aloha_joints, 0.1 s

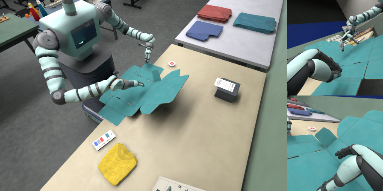R joints 50 42 -50 99 81 -49 42, 500 -18 836, -22 50 -84, 85 52 9, 81, tips 13 -11 103, 18 88 105, 3 89 105. L joints 4 42 -1 106 122 -63 -33, 425 226 831, 12 -61 -78, -60 58 -55, 0, tips 11 -38 103, 18 -44 105, 3 -46 105. Torso joints 217. Base. Camera 936 -530 1579, -36 49 -79, 84 55 -4
[0.067, 0.727, -0.012, 1.859, 2.121, -1.098, -0.571, 0.00, 0.011, -0.038, 0.103, 0.018, -0.044, 0.105, 0.003, -0.046, 0.105, 0.871, 0.728, -0.865, 1.722, 1.406, -0.850, 0.736, 1.00, 0.013, -0.011, 0.103, 0.018, 0.088, 0.105, 0.003, 0.089, 0.105, 0.217, 0.000, 0.000, 0.000]

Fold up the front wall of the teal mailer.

[-0.058, 0.678, 0.042, 1.912, 2.180, -1.128, -0.707, 0.00, 0.012, -0.041, 0.102, 0.018, -0.042, 0.104, 0.003, -0.046, 0.104, 0.948, 0.728, -0.912, 1.685, 1.500, -0.925, 0.521, 1.00, 0.013, -0.012, 0.103, 0.018, 0.089, 0.105, 0.003, 0.090, 0.105, 0.217, 0.000, 0.000, 0.000]
